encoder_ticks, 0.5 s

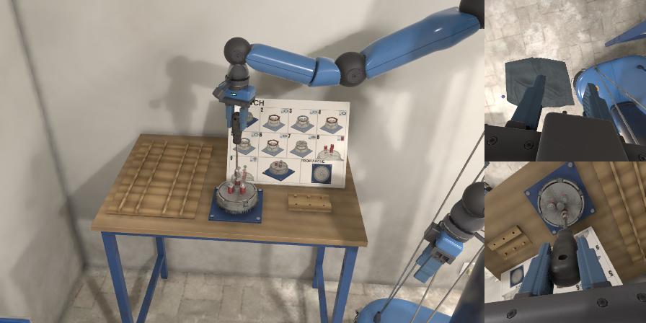R joints 1 56 50 0 -106 115, 718 -224 299, 1 0 -100, 90 -44 1, 31. L joints 0 -37 138 0 -80 -29, 286 215 144, 34 0 -94, -45 -88 -17, 50. Torso joints 830. Base. Camera 748 906 920, -3 -83 -56, -100 4 1
2057,2683,2618,2049,847,3359,31,2045,1626,3613,2047,1132,1721,50,830,0,0,2048

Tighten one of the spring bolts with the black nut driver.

2058,2673,2637,2052,834,2614,22,2045,1626,3613,2047,1132,1721,50,830,0,0,2048
